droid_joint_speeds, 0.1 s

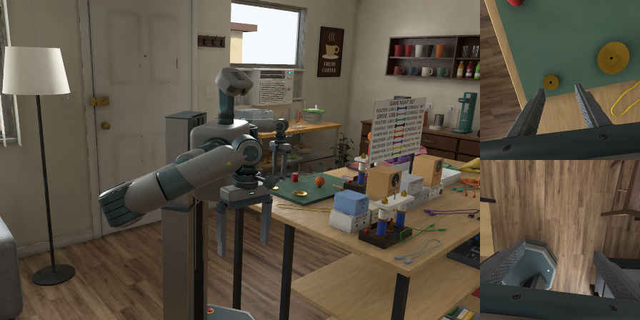R joints 109 104 -82 130 104 -113 68, 283 -544 234, 0 0 -100, -63 -78 0, 128. L joints 95 129 -90 133 -89 95 -123, 165 598 120, 1 -1 -100, 80 -61 1, 56. Torso joints 656. Base. Camera 535 -1494 712, -26 93 -24, 96 28 3

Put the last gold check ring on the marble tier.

[0.00, 0.01, 0.01, 0.00, 0.00, -0.01, -0.01, 0.00, 0.04, 0.06, -0.29, -0.03, -0.22, -0.20, 0.00, 0.56, -0.002, 0.000, 0.000, 0.00]
